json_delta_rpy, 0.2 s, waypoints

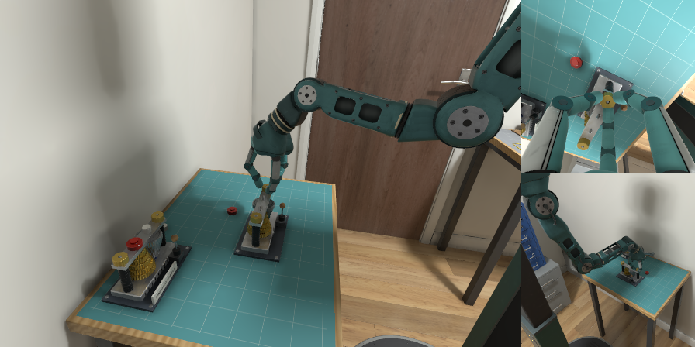R 515 -114 105, 6 -1 -100, -99 9 -6, 19, tips 0 -19 152, 15 9 152, -15 9 153. Base. Camera 419 497 461, 16 -87 -47, -98 -20 3

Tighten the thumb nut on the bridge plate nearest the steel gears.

{"arm": {"position": {"x": 1.4, "y": -0.1, "z": 5.0}, "rotation": {"roll": -1.2, "pitch": 0.4, "yaw": 16.9}, "grip": 0.14, "thumb": {"thumb_x": 0.0, "thumb_y": -1.9, "thumb_z": -0.1}, "index": {"index_x": 0.0, "index_y": -0.6, "index_z": -0.7}, "middle": {"middle_x": -0.5, "middle_y": 0.2, "middle_z": -0.5}}, "base": {"forward": 0.2, "left": 0.0, "turn_left": 0.0}}
